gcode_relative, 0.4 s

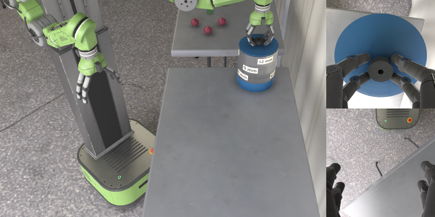R 342 -183 319, 0 0 -100, 0 100 0, 126, tips 18 -74 147, 18 74 147, -18 74 147, -18 -74 147. L 521 529 227, 0 0 -100, 71 71 0, 34, tips 18 24 147, 18 -25 147, -18 -25 146, -18 25 146. Base. Camera 1269 -616 1132, -57 44 -69, 68 73 -10

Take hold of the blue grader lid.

T2 G91 G1 X0.0 Y-0.2 Z0.8 A0.0 B0.0 C49.4 S33.8
